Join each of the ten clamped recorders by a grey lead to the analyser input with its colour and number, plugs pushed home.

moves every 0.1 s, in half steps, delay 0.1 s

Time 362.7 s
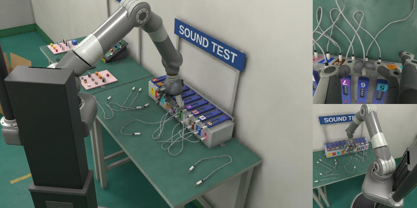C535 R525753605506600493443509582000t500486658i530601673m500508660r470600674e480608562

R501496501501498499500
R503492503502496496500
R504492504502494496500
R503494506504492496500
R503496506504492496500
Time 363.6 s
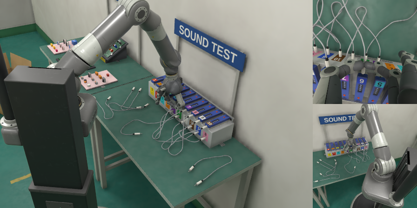C535 R526752606510599497437509578000t500486658i530601673m500508660r470600674e479606561

R515496516
R518496516
hold
hold
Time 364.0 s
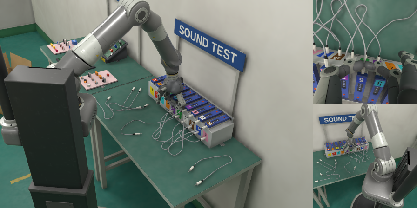C535 R527752607510599497437509577000t500486658i530601673m500508660r470600674e480607561

R505496506
R497496500
R496496498
hold
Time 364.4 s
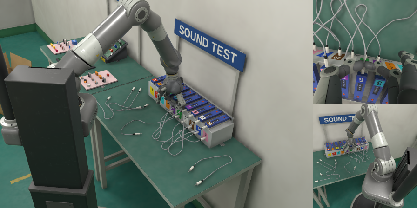C535 R527752607510599498437509577000t500486658i530601673m500508660r470600674e479606561

R496498498
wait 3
R499498499t500502499m500498499
Rt500499500m500500501
Rt500498500m500502500
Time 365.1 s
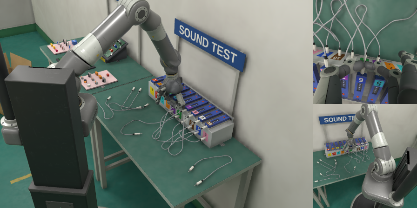C535 R527752607510599498437508577000t500486658i530601673m500508660r470600674e479606561

Rt500497500m500503500
Rt500496500i500502499m500505500r500502499
Rt500494500i500512493m500510500r500513492
Rt500496500i500516490r500516490
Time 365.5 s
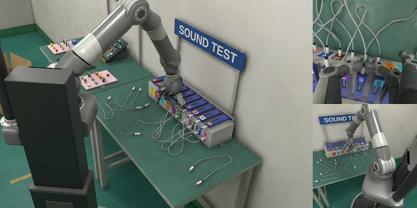C535 R526752606510599498437509577005t500483658i530602673m500511660r470601674e479606561

Ri500516489r500516489
Ri500513490r500513490
Ri500509493r500510492
Ri500506495
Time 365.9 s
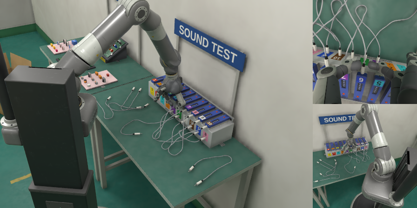C535 R526752606510599498437509577016t500480658i530620661m500518660r470619661e479606561

Rr500504497
hold
R500498500
R494488497
R486470491
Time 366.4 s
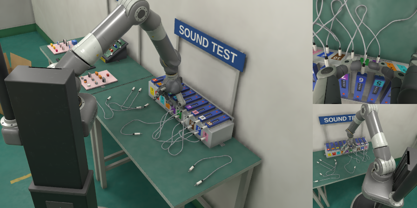C535 R526751606510599498437509577016t500479658i530624657m500519660r470625657e478605560

R462464489500496500500
R432472492499488501500
R410490512500478503500
R400508539500468503500
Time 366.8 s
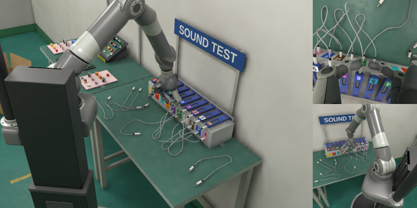C535 R515745605510599498432508573016t500479658i530624657m500519660r470625657e471597559

R395520554500462503500
R393522558500460506500
R395520557500460506500
R396520556501462504500
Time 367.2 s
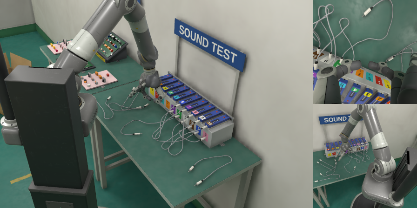C535 R492749617507600501414506550016t500479658i530624657m500519660r470625657e466598567

R395520557500462503500
R393520558498460504500
R393520558500460506500
R397522557500462506500
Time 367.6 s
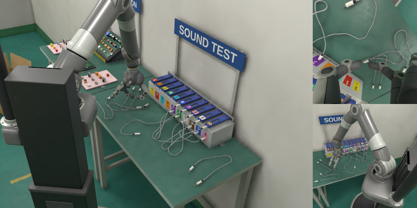C535 R469753630504600502402504521016t500479658i530624657m500519660r470625657e459602577

R396520559498460504500
R396520559498460504500
R395520557500462503500
R395520557500460503500
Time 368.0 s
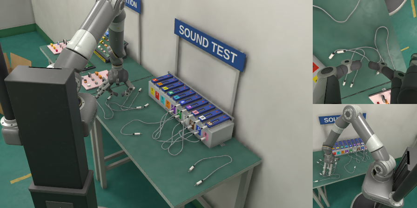C535 R446758643500600501400501491016t500479658i530624657m500519660r470625657e453609588

R395520557498460504500
R397520557497462503500
R406522552497466503500
R419526542500470503500
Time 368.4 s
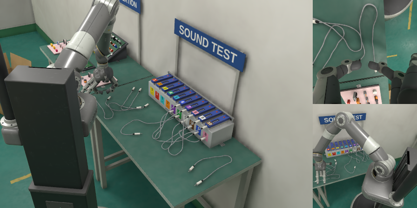C535 R423763656498600499408498462016t500479658i530624657m500519660r470625657e444619598

R447528531501480501500
R474528516500490500500
R491522505
R500510500501500501500
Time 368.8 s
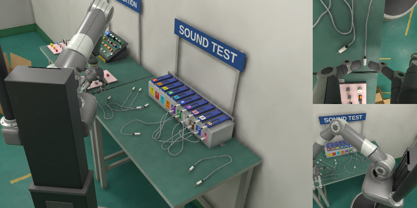C535 R413769662498600498414497450016t500479658i530624657m500519660r470625657e440626603

hold
hold
R500500500
hold
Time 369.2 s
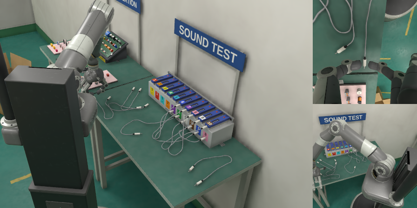C535 R413770662497600498413497450016t500479658i530624657m500519660r470625657e441626603

hold
R499516499
R497532497
R497538497
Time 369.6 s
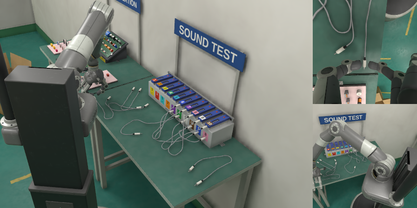C535 R412773662497600498413497450016t500479658i530624657m500519660r470625657e440629604

R499532499
R499526499
R500520500
R500510500
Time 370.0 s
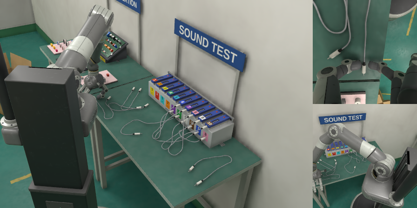C535 R412779662497600498413497450016t500479658i530624657m500519660r470625657e439633606

hold
hold
Rt500505500m500496500
Rm500495500
Rt500505500m500495500
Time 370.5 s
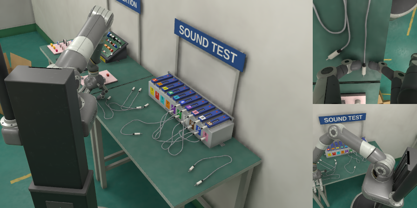C535 R412780662497600498413497450013t500481658i530624657m500517660r470625657e439633606

Rt500504500m500495500
Rt500504500m500495500
Rm500495500
Rt500504499m500495500
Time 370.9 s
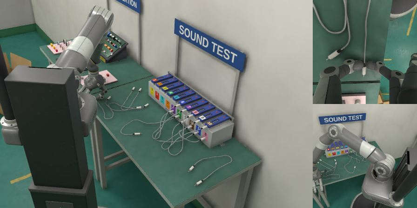C535 R412779662497600498413497450003t500486659i530624657m500511660r470625657e439633606

Rt500500499m500499499
Rt500501498i500496503m500498498r500495504
R500496500i500494505r500493506
R500490500t500503498i500493506m500496498r500493506
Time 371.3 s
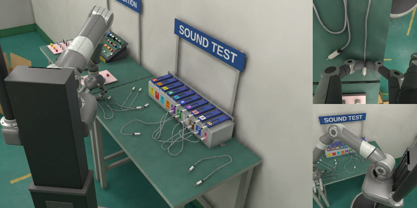C535 R412779662497600498413497450000t500486658i530622659m500510660r470622659e439633606

R500484500i500492506r500492506
R500478500t500502500i500492506r500492506
R500470500
R500466500i500494504r500494504
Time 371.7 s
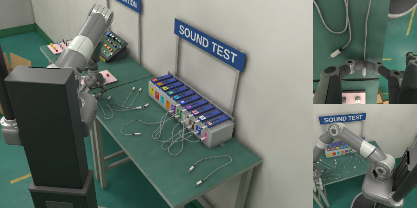C535 R412775662497600499413497450000t500487658i530613666m500509660r470613666e440629604

R500472500t500502499i500495503
R500478500m500496498
Ri500496502r500496502
R500496500i500497502
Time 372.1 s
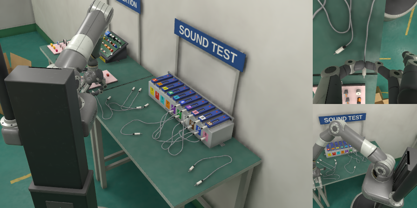C535 R412770662497600499413497450000t500487658i530608669m500509660r470609669e440626603

Ri500497502r500497502
Rr500498501
R503500497499502501500i500498501r500498501
R515496484499510501500i500498501r500498501
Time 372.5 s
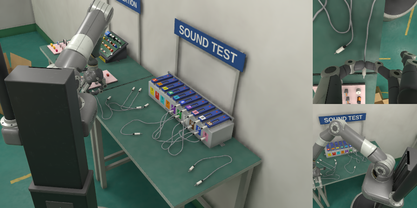C535 R412769662497600498413497450000t500487658i530605671m500509660r470605671e440626603

R531492466499520501500i500498501r500498501
R552488444498534504500i500498501m500495498r500498501
R568486426500544506500i500498501r500497501
R577482418500548506500i500497501r500498501
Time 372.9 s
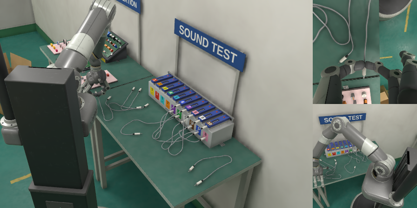C535 R420768652495600498405494469000t500487658i530603672m500509660r470603672e447618596

R574482415497550506500
R574482415497550506500
R577482415498550507500
R579484418500550506500t500503499r500499501
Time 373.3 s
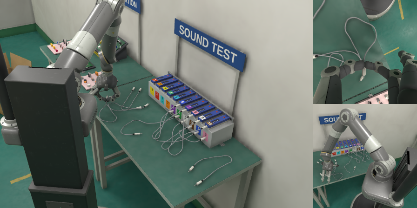C535 R437764633490600501401490506000t500487658i530600673m500509660r470601673e458607584

R585486427500550503500
R594492451499548499500
R604498474497544494500
R611502495493540490500
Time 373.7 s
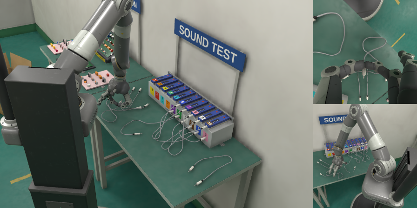C535 R456761619491599505410489543000t500487658i530600673m500509660r470601674e465603573

R611504508492538488500
R608506514491538487500
R610506512491536487500
R610510515489536488500
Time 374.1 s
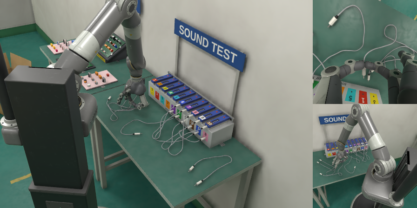C535 R481762620500600500427499568000t500487658i530600673m500509660r470600674e468607575

R607520515490534490500
R586536519493524493500
R560548521496512496500
R540536520499504496500
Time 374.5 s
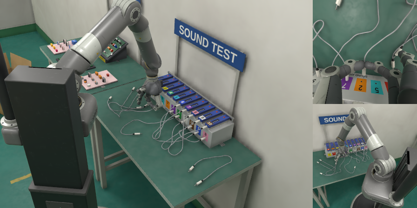C535 R503768623504600493444508582000t500487658i530600673m500509660r470600674e472619581

R529518519
R515504510
hold
hold
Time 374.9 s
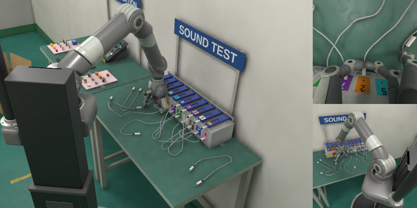C535 R508772626505600493445509583000t500487658i530600673m500509660r470600674e474623582

hold
hold
R500500500
R501500501
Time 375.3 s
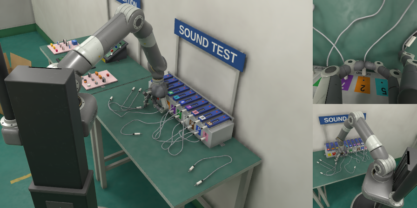C535 R508772626506600493444509583000t500487658i530600673m500509660r470600674e474623582

R504498504
R505496506
R505498506
R505502506
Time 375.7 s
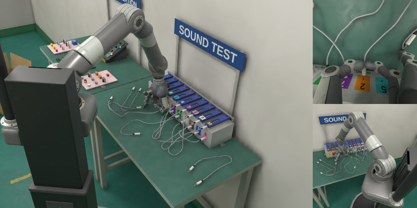C535 R509771628506600493444509583000t500487658i530600673m500509660r470600674e474623582

R506504503
R506502503
R507500502500498500500
R507500502500496500500
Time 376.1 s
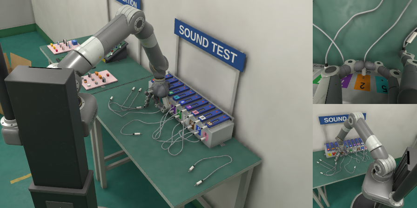C535 R510772628506600493444509582000t500487658i530600673m500509660r470600674e474625582

hold
R501500501i500500501m500495497
hold
hold
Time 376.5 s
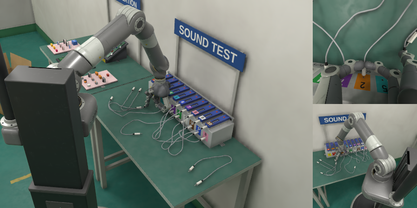C535 R511772628506600493443509582000t500487658i530601673m500509660r470600674e475625582

R501494501501498499500
R503490503503496497500
R504488504503494497500
R505490506503492494500
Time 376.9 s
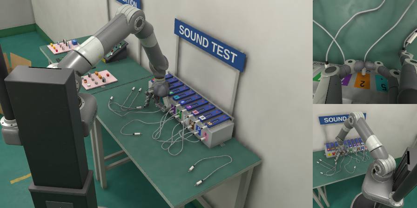C535 R511771629507600495441509580000t500487658i530600674m500509660r470600674e474623581

R505492506503492494500
R505494506503494497500
R510496507503496497500
R512498510501496499500
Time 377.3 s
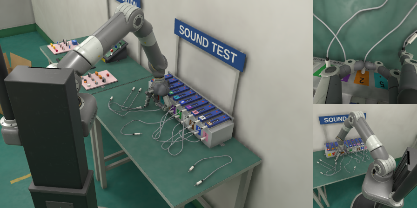C535 R511770629510599497438509578000t500487659i530600674m500509660r470600674e473622581

R514496515
R516494515
R514496512
hold
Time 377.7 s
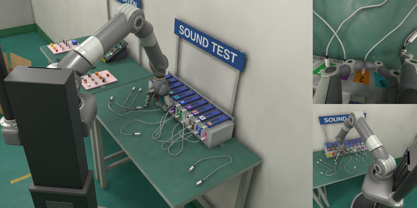C535 R512770630509599496437509577000t500487659i530600674m500509660r470600674e474623581

hold
R505496506
R497494500
R496496498
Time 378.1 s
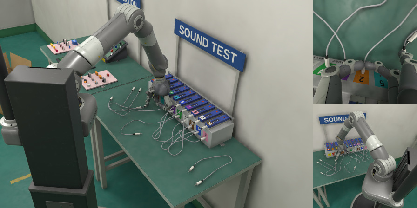C535 R512770630510599497437509577000t500487659i530600674m500509660r470600674e474622581

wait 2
Rt500502499m500498499
Rt500501500m500500501
Rt500498500m500502500
Rt500497500m500503500
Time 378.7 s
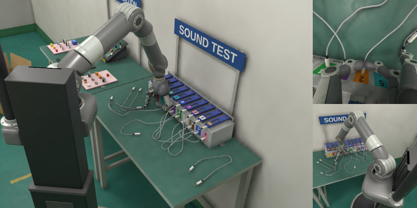C535 R512770630510599497437509577000t500486660i530600674m500509661r470600674e473622581

Rt500495500m500505500
Rt500492500i500508495m500509500r500508495
Rt500494499i500516490r500516490
Rt500497499i500516490r500518488
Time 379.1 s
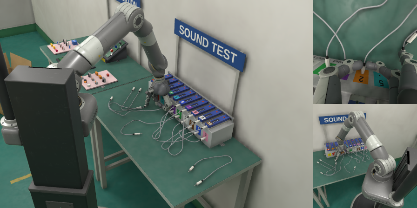C535 R512770630510599497437509577011t500481659i530603672m500515660r470603672e473622581

Rt500499499i500516489r500516489
Rt500500499i500510492r500510492
Ri500507494r500506495
Ri500504496r500502498
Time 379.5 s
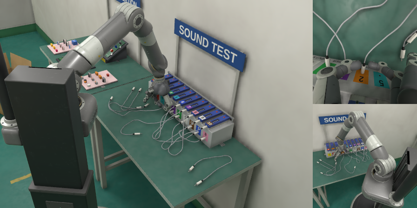C535 R512770630510599497437509577016t500479658i530621660m500519660r470622659e473622581

Rr500505496
R500498500
R494488497i500501499r500504497
R486472491r500501499
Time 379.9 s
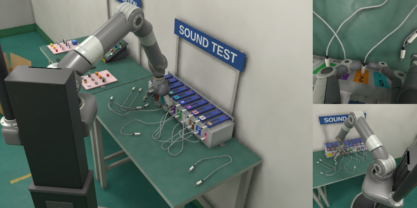C535 R512769630510599497437509577016t500479658i530624657m500519660r470625657e473621581

R468464492501500501500
R441468501501502504500
R424482524503504509500
R419500557505506512500r500502498
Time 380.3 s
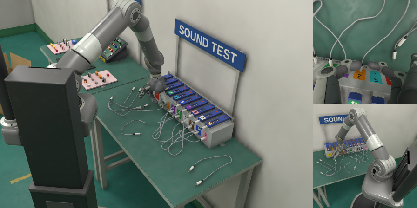C535 R502762629508600498437506578016t500479658i530624657m500519660r470623659e468613580

R428512570505508514500
R437520564504506513500
R456524544504504507500
R478526523504502504500r500503497
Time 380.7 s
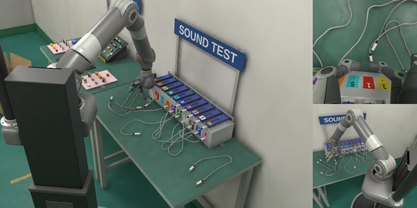C535 R487765643499600502441498581016t500479658i530624657m500519660r470623659e467619585

R494520508
R500510500
R500502500
hold
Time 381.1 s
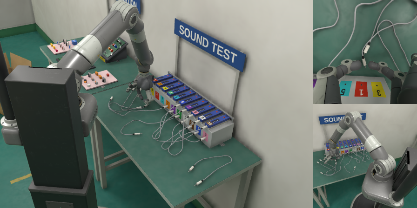C535 R485769645498600503441497581016t500479658i530624657m500519660r470622659e467621586

hold
R502516496500492500500
R502530493500486500500
R500538494500486500500
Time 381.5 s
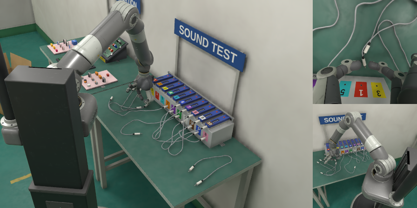C535 R485771645498600503438497578016t500479658i530624657m500519660r470622659e469624587

R501536499500488500500
R501530499
R501522499
hold
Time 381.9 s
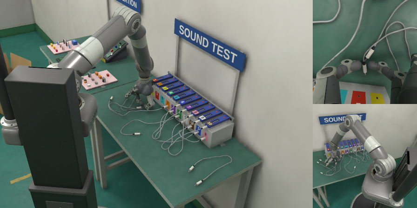C535 R485779644498600502433497574016t500479658i530624657m500519660r470622659e470629588

hold
hold
R500500500t500504500m500495500r500502498
Rt500505500
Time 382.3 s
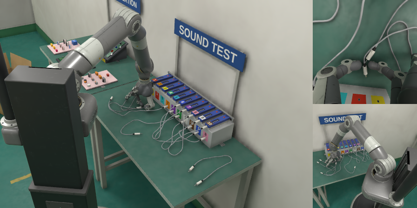C535 R485779644498600503433497574016t500479658i530624657m500519660r470622659e470629588

Rm500494500
Rt500504500m500494499r500503497
Rt500503500m500494499
Rt500503500m500495500
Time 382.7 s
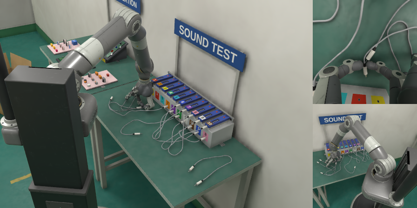C535 R485779644498600503433497574004t500484658i530624657m500512660r470621660e470629588

Rt500504500m500496500
Rt500504500m500501500
Rt500500499i500499501m500498498r500503497
Rt500501498i500494505m500495497r500499501
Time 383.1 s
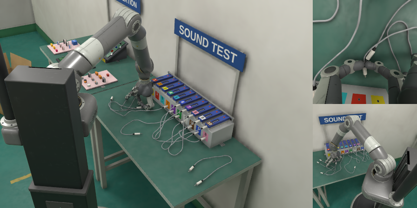C535 R485779644498600503433497574000t500487658i530624657m500510661r470621660e470629588

Ri500493506m500494497r500496504
R500496500t500502499i500492506r500494505
R500490500t500502499i500492506r500494505
R500482500i500492506r500494504
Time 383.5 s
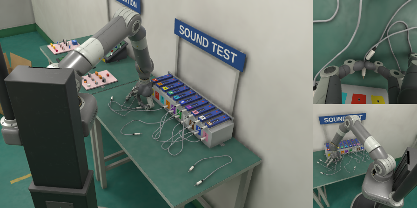C535 R485779644498600503433497574000t500486657i530617663m500508659r470616664e470628588

R499478499i500492505r500496503
R499472499i500492505r500497502
R500468500i500492505r500496503
R500470500i500493504r500498501
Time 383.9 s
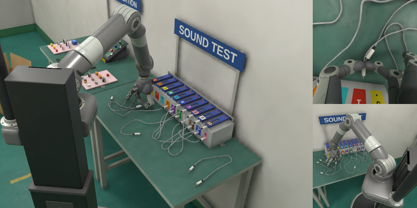C535 R485773644498600503433497574000t500486657i530607669m500508659r470611668e469624586

R500478500i500494504r500498501
R501488501
Rr500498501
Rr500496502
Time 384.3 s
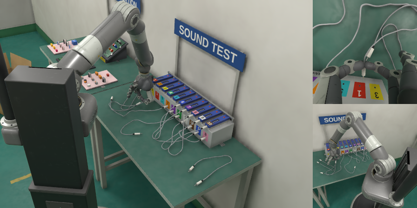C535 R485769644498600503433497574000t500486657i530601674m500508659r470609670e469622585

hold
Rr500496502
Rr500496502
hold
